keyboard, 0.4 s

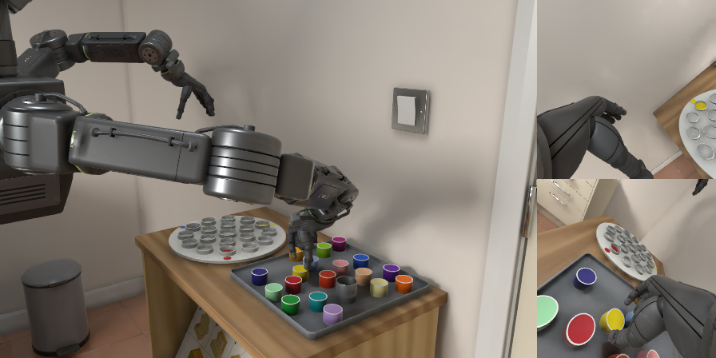R 62 430 913, 0 100 0, -43 0 90, 28, tips 13 11 105, 13 67 105, 5 37 62, -8 33 55, -18 33 50. L -200 178 1299, 0 100 0, -82 0 -58, 81, tips 13 10 103, 18 -89 104, 3 -90 105, -11 -90 102, -24 -88 86. Base. Camera 481, 0 27 96, 100 1 0

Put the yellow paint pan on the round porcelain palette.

R> d1 f14 x1
